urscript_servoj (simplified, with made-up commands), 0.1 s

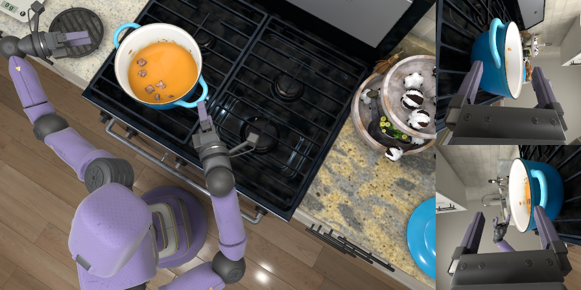R joints 82 -7 -61 91 -107 42 83, 308 262 238, 2 98 -22, 15 -22 -96, 68. L joints -57 42 119 62 -57 95 5, 41 559 195, 97 6 -22, 23 -34 91, 68. Torso joints 330. Camera 284 36 999, 5 18 -98, 97 -23 0
right: servoj([1.4355, -0.1176, -1.0711, 1.5821, -1.8685, 0.7339, 1.4476])
right: rq_move(0)
left: servoj([-0.9912, 0.7336, 2.0691, 1.0738, -0.9865, 1.6591, 0.0908])
left: rq_move(1)
set_torso([0.330])

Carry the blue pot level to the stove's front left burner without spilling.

halt
